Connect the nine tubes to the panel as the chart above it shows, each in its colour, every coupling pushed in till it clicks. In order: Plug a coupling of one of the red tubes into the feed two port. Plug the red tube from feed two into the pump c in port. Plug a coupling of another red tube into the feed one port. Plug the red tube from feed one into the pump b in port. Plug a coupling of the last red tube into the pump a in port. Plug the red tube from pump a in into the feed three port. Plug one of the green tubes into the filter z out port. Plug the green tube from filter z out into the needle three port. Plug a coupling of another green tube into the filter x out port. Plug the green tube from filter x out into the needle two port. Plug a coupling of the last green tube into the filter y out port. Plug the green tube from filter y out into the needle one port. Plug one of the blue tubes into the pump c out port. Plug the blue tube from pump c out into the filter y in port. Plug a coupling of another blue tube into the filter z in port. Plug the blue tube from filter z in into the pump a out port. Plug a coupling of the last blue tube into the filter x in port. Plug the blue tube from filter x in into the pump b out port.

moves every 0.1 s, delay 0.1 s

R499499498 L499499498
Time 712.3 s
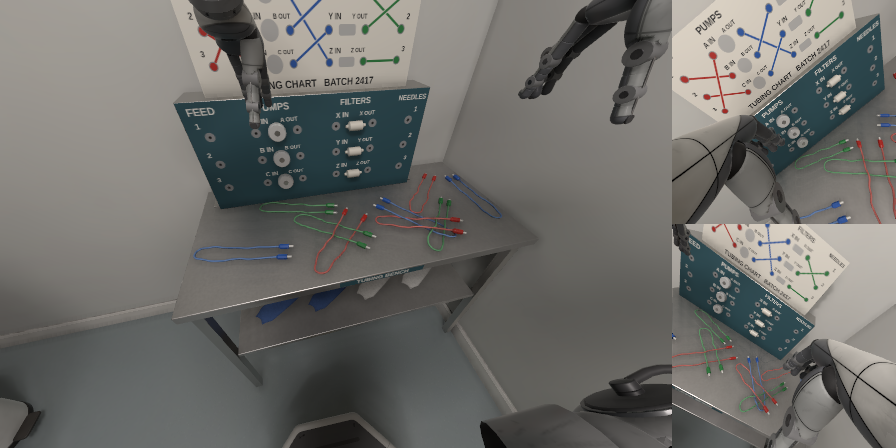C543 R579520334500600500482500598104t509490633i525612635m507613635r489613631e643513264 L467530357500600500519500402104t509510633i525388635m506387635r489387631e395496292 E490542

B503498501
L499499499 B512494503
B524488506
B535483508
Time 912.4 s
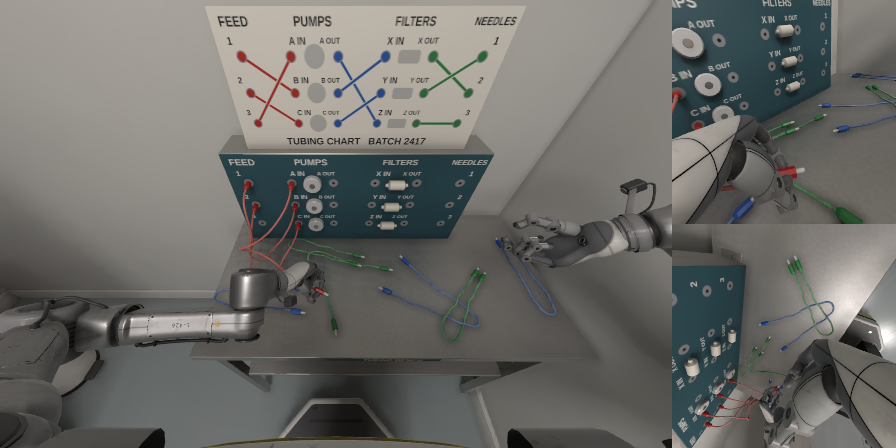C546 R590587327404500530500600499017t516528622i517574623m507547580r489543571e650588231 L488652327542590496470510405001t518462622i519438623m507452567r489454560e375606278 E500546

L469484497504467488500t503475488e503530444
L463482499504468487500t503475488e502523446
L462481500503468486500t503475488e505520450
L460481502502469484500t503475488e506516454
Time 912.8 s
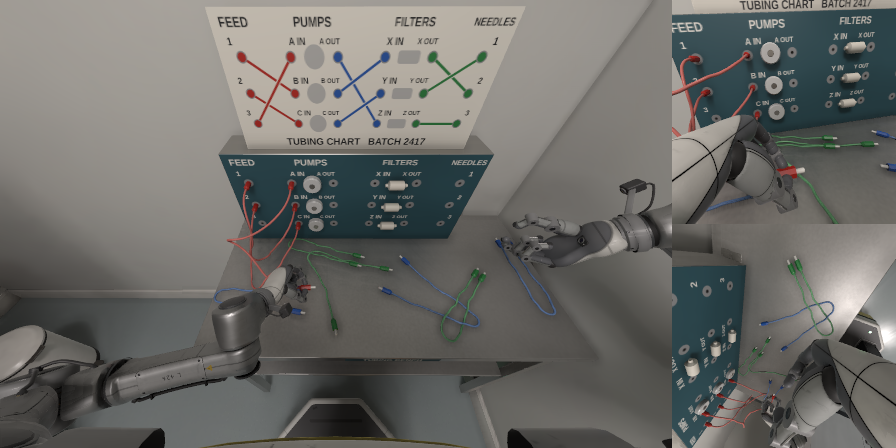C546 R590587327404500530500600499017t516528622i517574623m507547580r489543571e650588231 L477645327552583523519516403001t518462622i519438623m507452567r489454560e376620255 E500546

L457481505501470482500t503475488e504511458
L453483508500474479500t503475488e497501461
L449484511498477476500t503475488e490492463
L446486513498480472500t503475488e487487464
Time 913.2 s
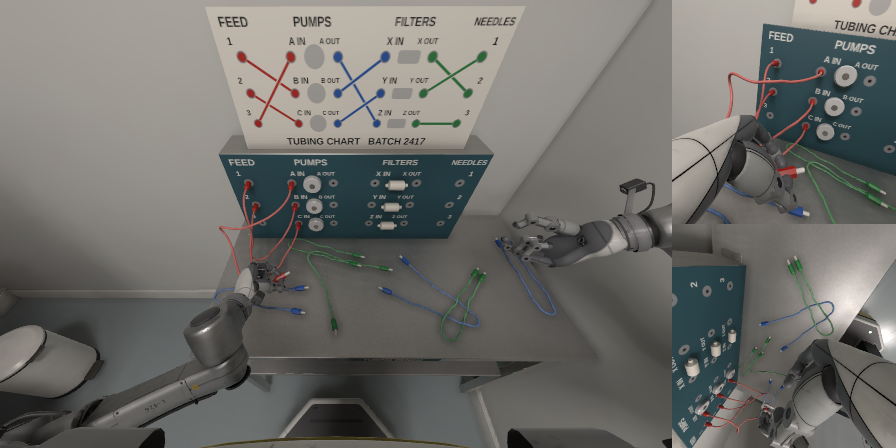C546 R590587327404500530500600499017t516528622i517574623m507547580r489543571e650588231 L460637330557568546559505419001t518462622i519438623m507452567r489454560e375623237 E500546

L445486514498481471500t503475488e488487466
L446487515497482470500t503475488e491488470
L448488516496483470500t503475488e494489476
L452493519496486469500t503475488e500497481
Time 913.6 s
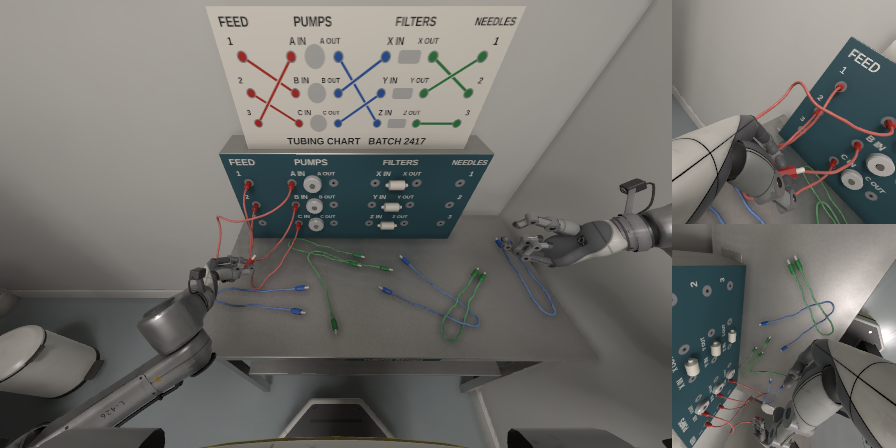C546 R590587327404500530500600499017t516528622i517574623m507547580r489543571e650588231 L438630337566544560574474438001t518462622i519438623m507452567r489454560e370616223 E500546

L456498522495489469500t503475488e505504487
L461503525495492468500t503475488e506506496
L464506527494495466500t503475488e504504503
L468509529494496466500t503475488e498500512
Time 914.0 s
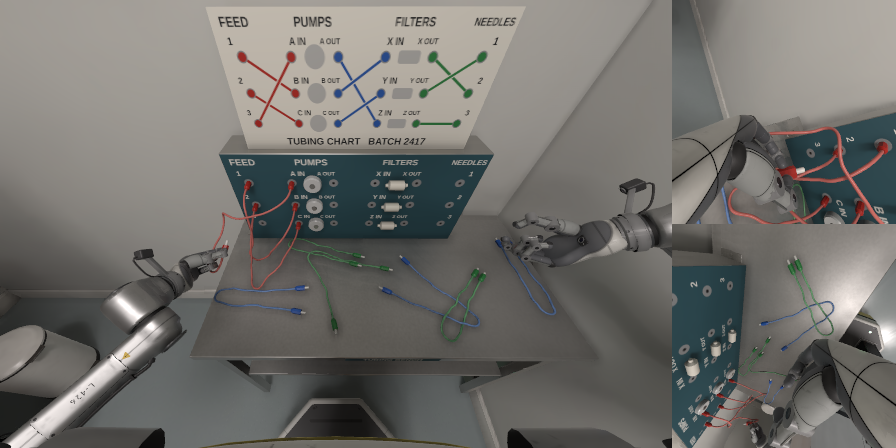C546 R590587327405500530500600499017t516528622i517574623m507547580r489543571e650588231 L420627346571517569562438452001t518462622i519438623m507452567r489454560e370616218 E500546

L473510530493497467500t503475488e490492521
L485516533490498470500t503475488e486488533
L499523537487499472500t503475488e488487544
L513529539484501475500t503475488e494492553
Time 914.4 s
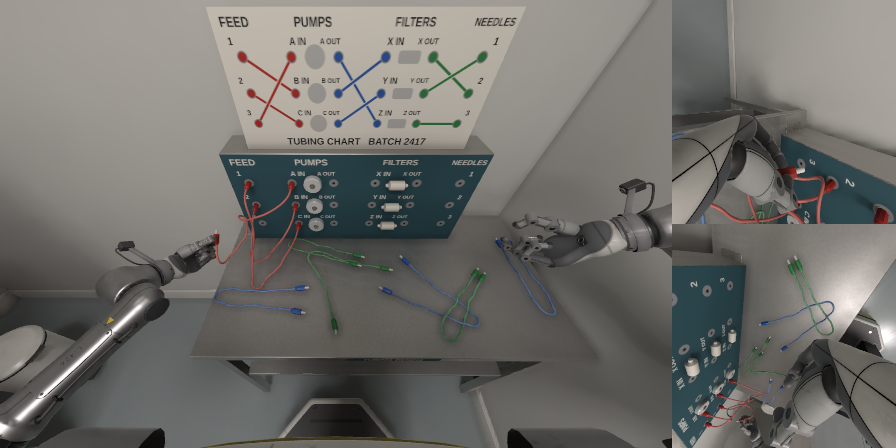C546 R590587327405500530500600499017t516528622i517574623m507547580r489543571e651588231 L410632362569488571522409464001t518462622i519438623m507452567r489454560e366612231 E500546

L523531538482503480500t503475488
L532529532481505488500t503475488
L538525525481508495500t503475488
L537518518485509501500t503475488
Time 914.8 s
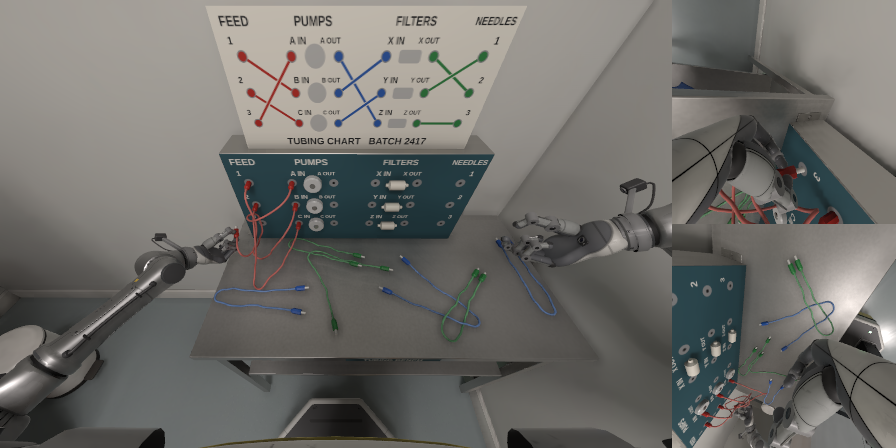C547 R590587327405500530500600499017t516528622i517574623m507547580r489543571e651588231 L421645376569487571496401487001t518462622i519438623m507452567r489454560e368612252 E500546

L532510514490509504500t503475488
L522504509494508505500t503474488
L512500505498506504500t503474488
L505499502t503476489i505522487
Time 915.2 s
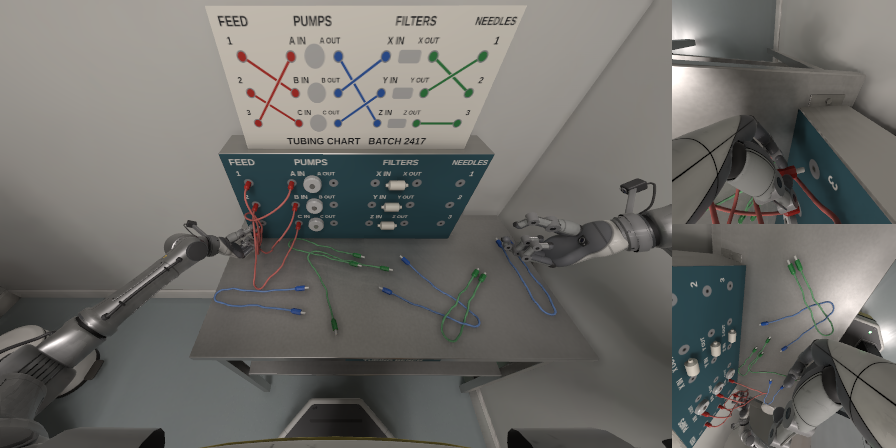C547 R590587327405500530500600499017t516528622i517574623m507547580r489543571e650588230 L432649381577498564498400499001t518462622i519438623m507452567r489454560e371611263 E500546

L501499500t502482492i504517491m500499499r500499499
Lt501487495i502512494
Lt501488496i502511495
Lt501488496
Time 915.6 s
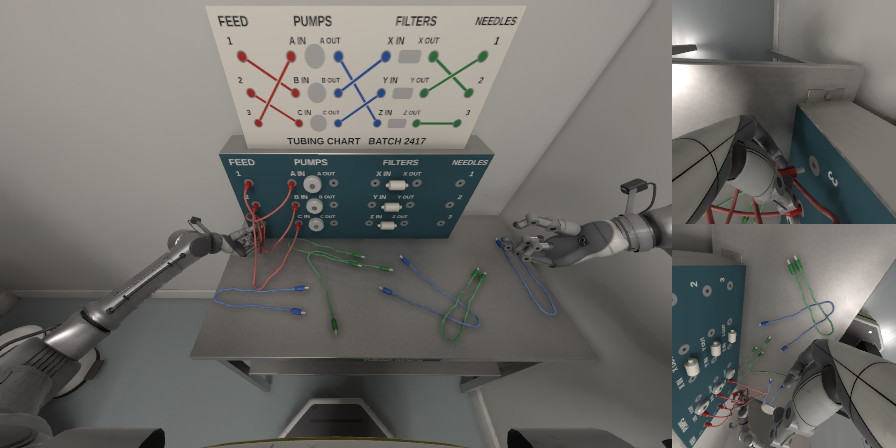C546 R590586327405500530500600499017t516528622i517574623m507547580r489543571e650588231 L433649382578500562500400499002t518462622i519438623m507451567r489453559e372611265 E500546

Lt501488495m500501501r500500501
Lt501487495
Lt501487495i502512494
L499499500499501500500t501486495i502513494
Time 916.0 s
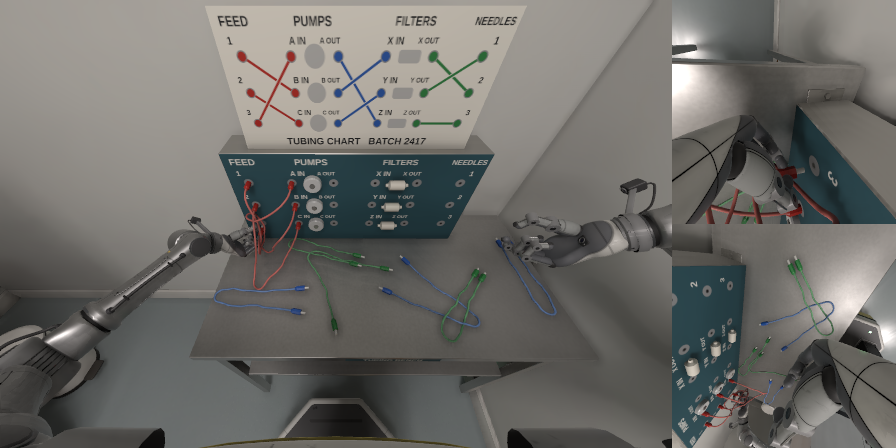C546 R590586327405500530500600499017t516528622i517574623m507547580r489543571e650588231 L433649382578500562500400499002t518462623i519438623m507452567r489453560e372611265 E500546

L498499502498502500500t501486494
L497499505496503500500t501486494
L497499507495504500500t501486494
L497498508496504500500t501486494
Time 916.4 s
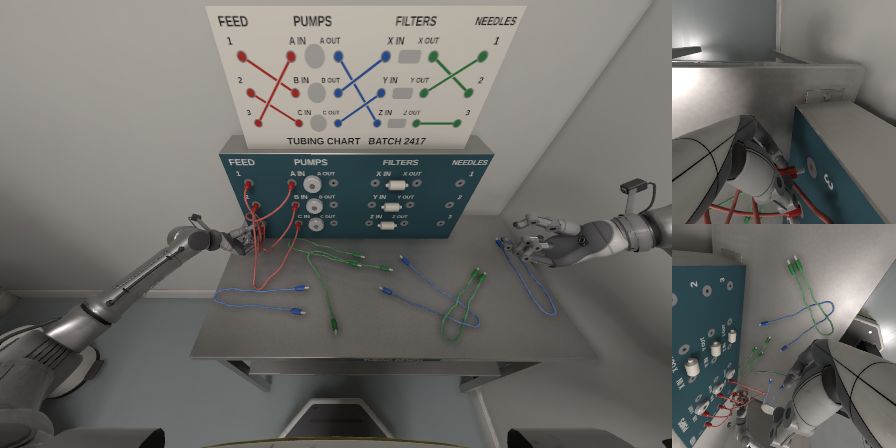C546 R590586327405500530500600499017t516528622i517574623m507547580r489543571e650588231 L433649384580502560500400503001t518462623i519438624m507452567r489453560e372609267 E500546

L498498506t502485494i503514493
L499498505t502485494
L500499503t502484494i503515493
L500499503t502485494i502514493
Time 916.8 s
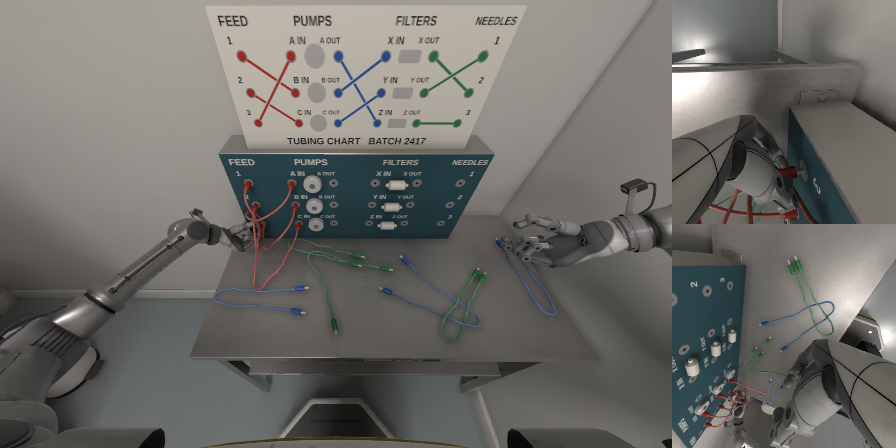C547 R590586327405500530500600499017t516528622i517574623m507547580r489543571e650588230 L432649386582503557500400506001t518462623i520437624m507452567r489453560e372608272 E500546

Lt501487495i501512494
Lt502485494i502514493
Lt502483493i503516491
Lt502480491i503519489
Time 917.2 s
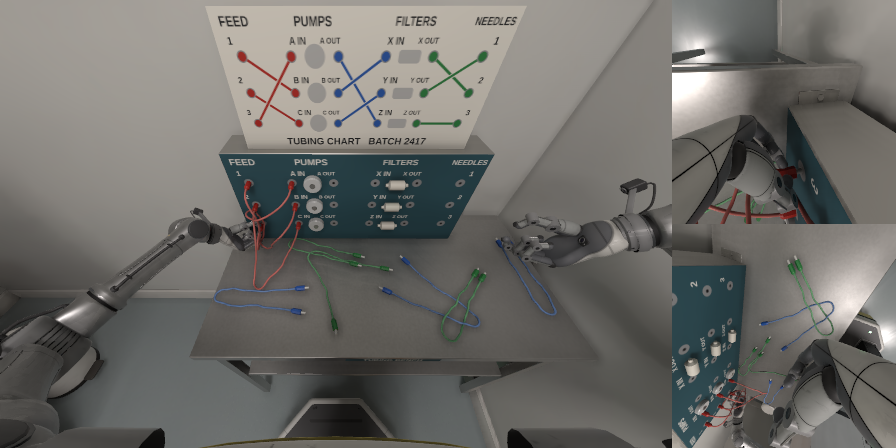C546 R590586327405500530500600499017t516528622i517574623m507547580r489543571e650588231 L432649387582503557500400506001t518462623i520437624m507452567r489453560e373608273 E500546

Lt502477490i501522487
L500497501t503475488i500524485
L500498503t503475488
L500499505t502477490i503522487
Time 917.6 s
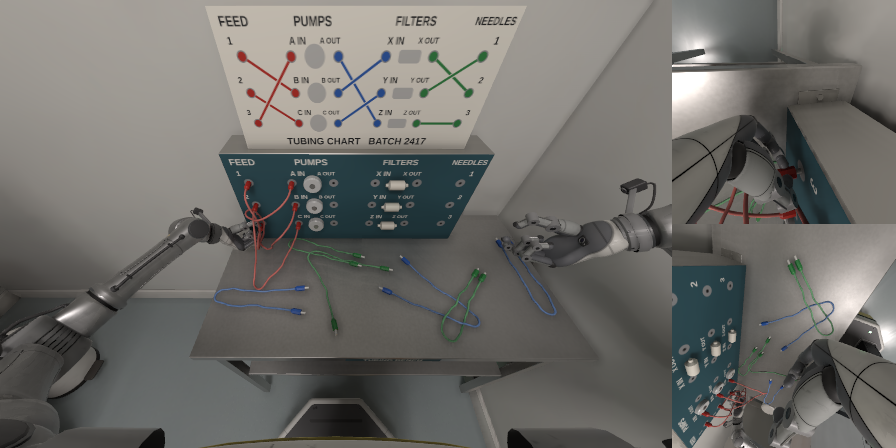C546 R590586327405500530500600499017t516528622i517574623m507547580r489543571e650588231 L432649387582503557500400506001t518462623i519438624m507452567r489453560e373608273 E500546

L499500508t502477489
L499500509500500500500t503475488i505523485
L499499510t503473487i505524484
L499499510t503473487
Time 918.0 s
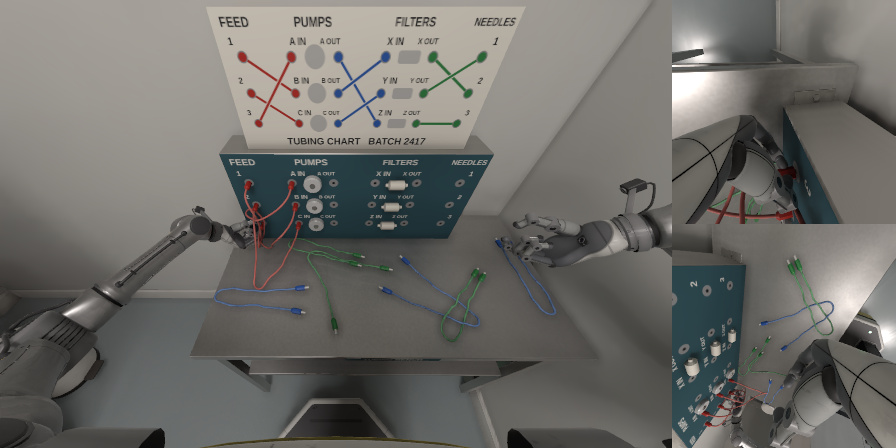C546 R590586327405500530500600499017t516528622i517574623m507547580r489543571e650588231 L432649390582503557500400506001t518462622i519438624m507452567r489453560e374608276 E500546

Lt503473487
L499499504t503473488
L499499499t503473488
L500499495t503473488
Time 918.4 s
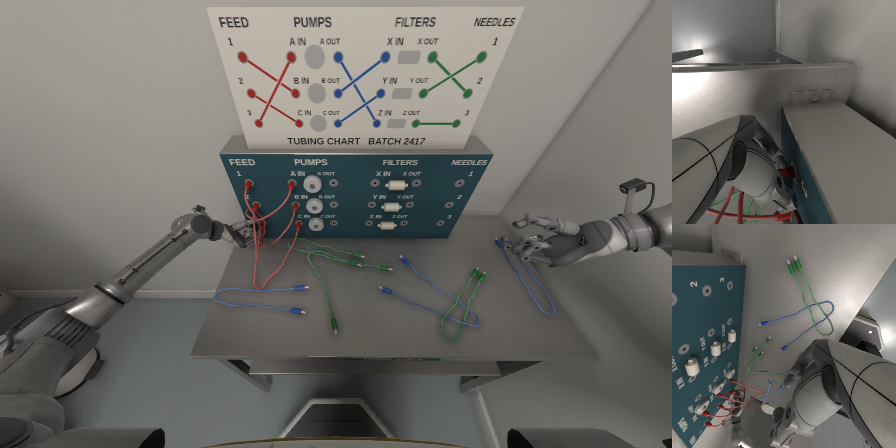C546 R590586327405500530500600499017t516528622i517574623m507547580r489543571e650588232 L432649391582503557500400506001t518462622i519438623m507452567r489453560e375608277 E500546

L500499495t503473487
Lt503476489i505522487
Lt503473487i505524485
Lt503473487
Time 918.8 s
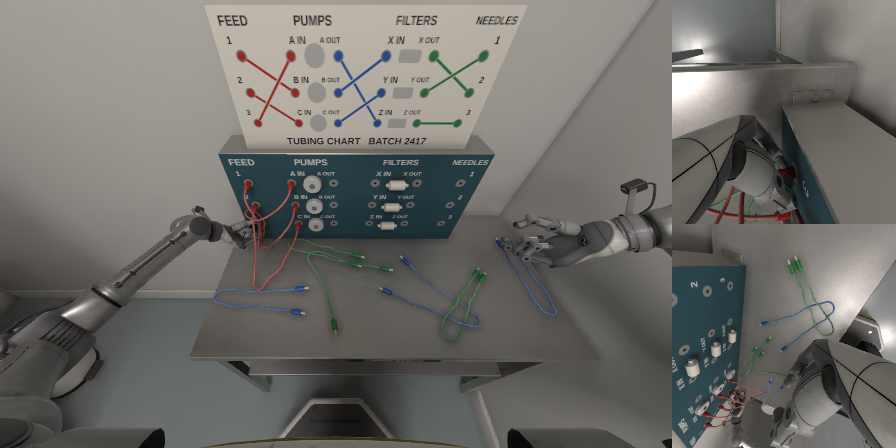C547 R590587327405500530500600499017t516528622i517574623m507547580r489543571e650588230 L432649389582503557500400506001t518462623i519438624m507452567r489453560e374608274 E500546

R499501498499501499500 Lt502483493i503516492
R497507498495501498500 Lt500497499i500503499
R494516498489502495500 Lt500501500i500499500
R490528498481503492500 Lt500501500
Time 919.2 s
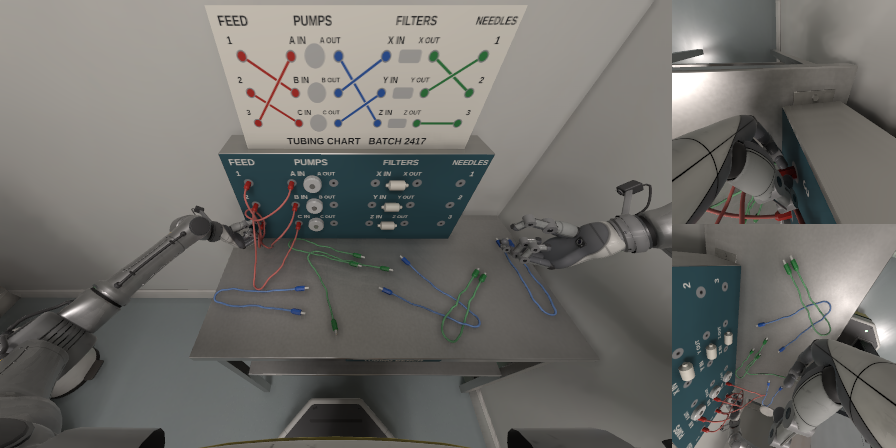C547 R590589327405504531502600494017t516528622i517574623m507547580r489543571e651587230 L432649389582504557500400506002t517463623i519437624m507452567r489453560e374608274 E500546

R487538498476504489500 Lt500501499i500500499
R486544498474505485500 Lt500501499i500500499
R487546499474506481500 L499499498t499504500i499497500
R490546499476506478500 L496499495t499508500i499492500m500501505r500502504
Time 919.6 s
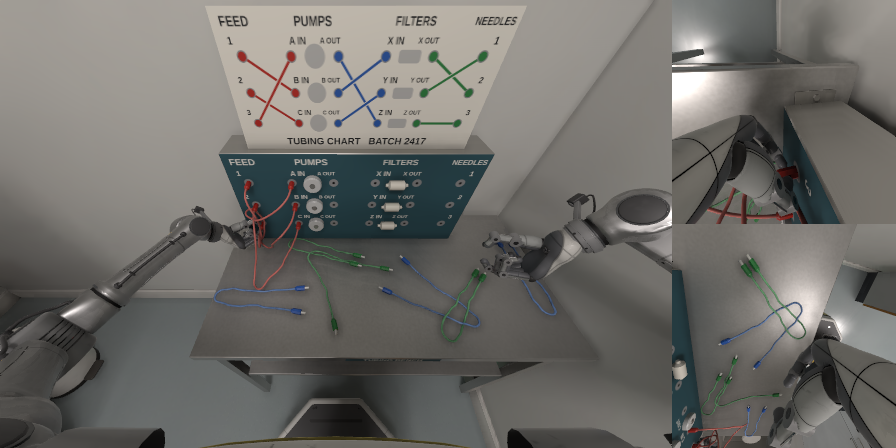C547 R584607327410531531517590460017t516527622i517574623m507547580r489543571e654578239 L432649389582504557500400506005t517464622i519436624m507452567r489453560e374608274 E500546

R494545499479505475500e493499548 L491499489t499509500i499489499m500502508r500501505
R497543499483505473500 L485498479t499505500i499493500m500502508r500501506
R500540500486505471500 L481493468500500499500i500498500m499500507r500501506e480490473
R505536501489504469500 L480484458500500498500e474485464
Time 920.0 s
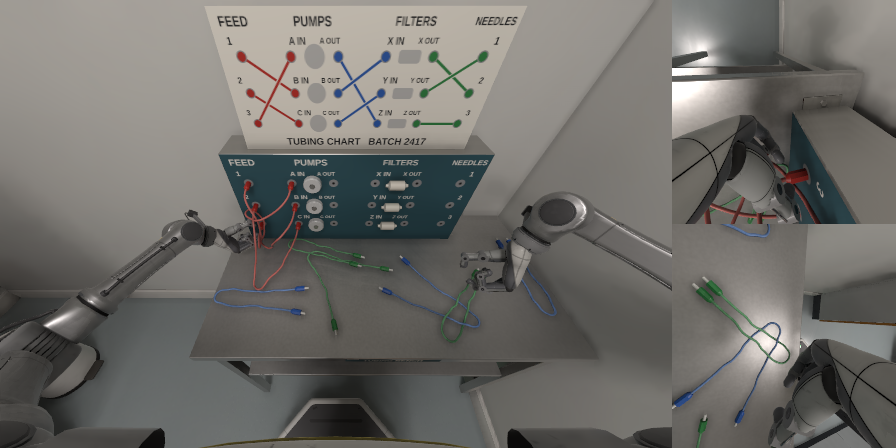C547 R584630326434572523544561434017t516527622i517574623m507547580r489543571e650577261 L427648380582504558500400506017t516473622i517425624m507454577r489455567e368606266 E500546

R510532503493504467500 L481473452500501496500m500499503r500502504e472480459
R513528506497504466500e484500543 L482463451500501494500
R516524509501503467500e484490543 L483456452500502493500m500500501
R520520512504503467500e483484543 L483454452500503494500
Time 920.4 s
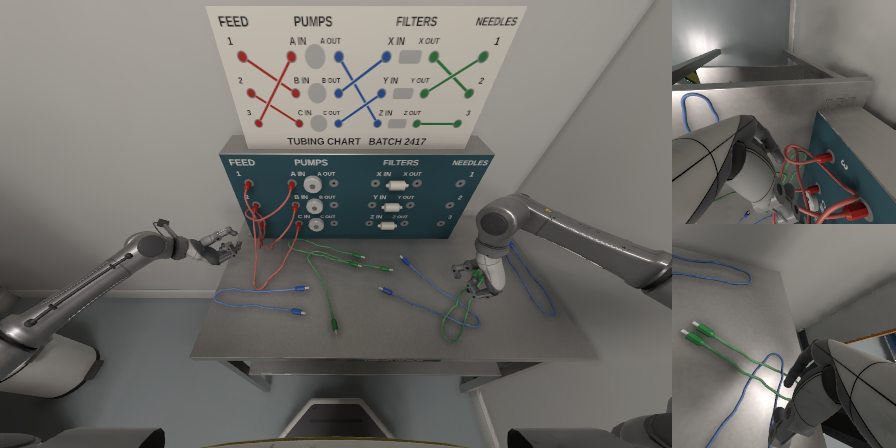C547 R590642328470593520560535428017t516527622i517574623m507547580r489543571e646578274 L421637363582499558494400507017t516473623i518426624m507453580r489457571e359598252 E500546

R523517515506502468500e481484542 L483453452501504494500
R525513519509501468500e479485541 L482453453501504495500
R526510522511501469500e476487540 L481452454502505496500
R526509524513500471500e473488539 L480452454503507497500
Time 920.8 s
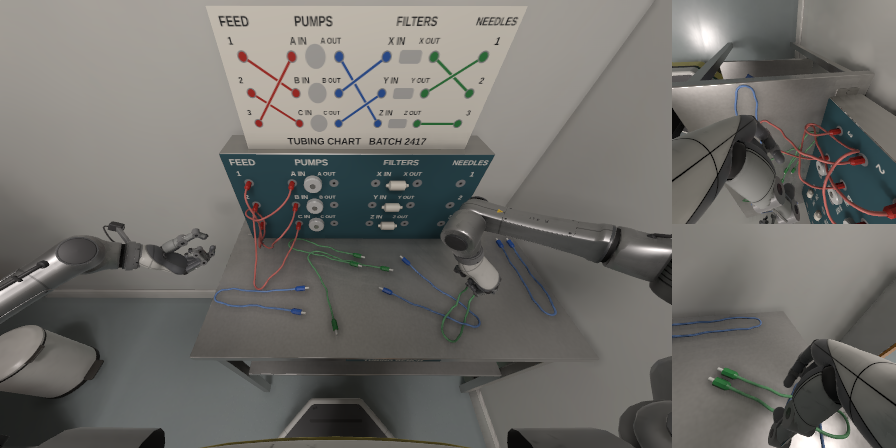C547 R604650338520592533570511429017t516527622i517574623m507547580r489543571e636569294 L412614341584493554488401507017t516473623i518426624m507453580r489457571e349578228 E500546

R523512523512499475500e472492535 L479452455504508499500e498480459
R517518518510499481500e475502528 L478452455504509501500e502487461
R510521512506499488500e478507521 L477452457504510503500
R504520504e484507514 L476453460504512505500
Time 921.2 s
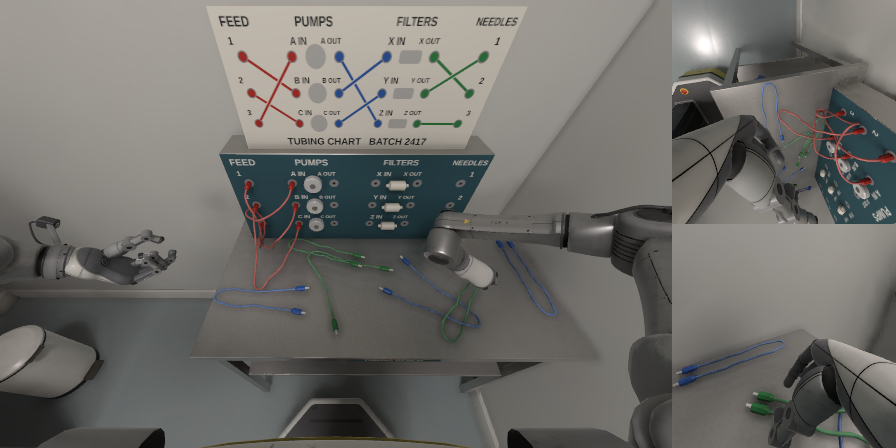C547 R612655346543578546572501431017t516527622i517574623m507547580r489543571e628567304 L405597325588493546490401504017t516473623i518426624m507453580r489457571e349570215 E500546

R501514500501500499500 L478458466504512506500
R500508499500500500500 L482468475504510505500
L489480485503507503500
L495490493501504501500
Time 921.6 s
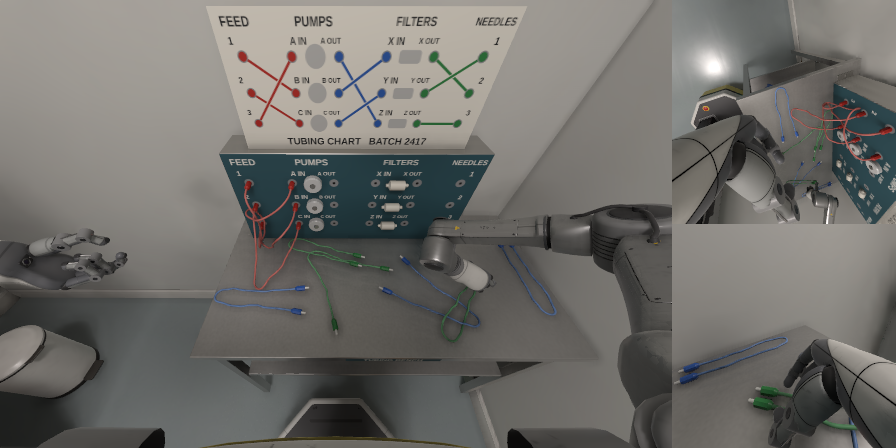C546 R613660347545576547572500431017t516527622i517574623m507547580r489543571e624570308 L396583312594499534499400500017t516473623i518426624m507453580r489457571e350566206 E500546

hold
hold
hold
hold
hold
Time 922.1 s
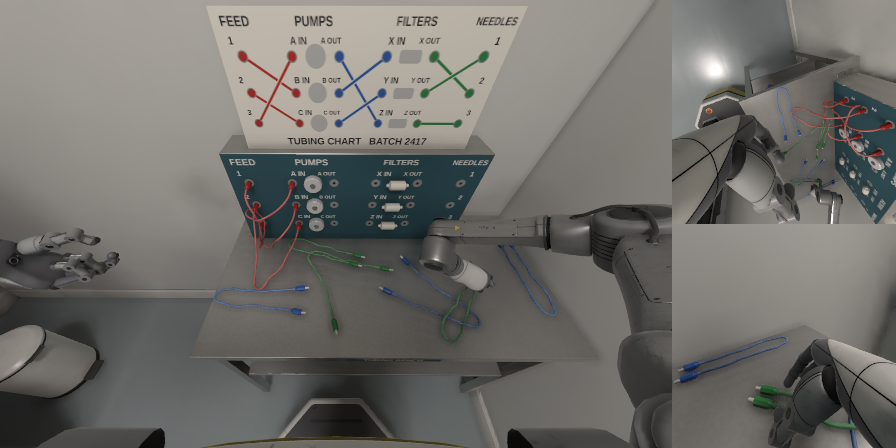C546 R613660347544577546572500431017t516527622i517574623m507547580r489543571e624570308 L396582311595499532499400500017t516473623i518426624m507453580r489457571e350566206 E500546

R502500499
L502499499
R502500499
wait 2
R505501504501497500500
